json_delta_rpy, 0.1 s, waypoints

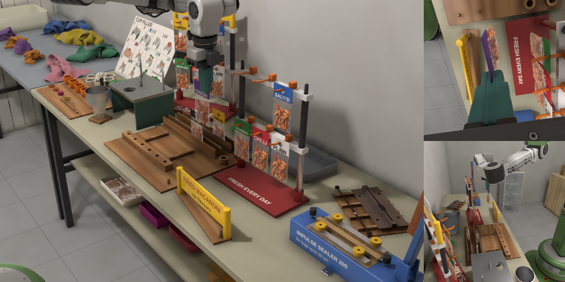R 641 -116 327, 0 0 -100, 98 19 0, 1. Base. Camera 41 -1386 882, 39 80 -46, 90 -44 -2

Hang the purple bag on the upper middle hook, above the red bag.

{"arm": {"position": {"x": 33.5, "y": -63.8, "z": 21.5}, "rotation": {"roll": -0.3, "pitch": 0.0, "yaw": -1.7}, "grip": 0.00}, "base": {"forward": 0.4, "left": 0.5, "turn_left": 0.0}}
